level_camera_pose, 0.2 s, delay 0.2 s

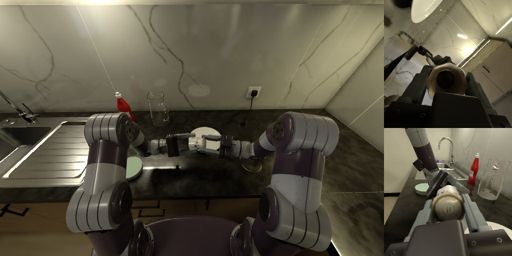R 49 442 367, -98 3 21, 20 -28 94, 53. L 7 462 388, 99 -3 12, -9 -84 53, 66. Base. Head 0 43. Camera 1440, 0 69 73, 100 0 0
R512610342402503521520472594053 L502616347599497512491416553066 B500500500 E500500

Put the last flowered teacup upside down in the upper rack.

R512610341402503522520472594044 L501615346599497512491416553056 B451559407
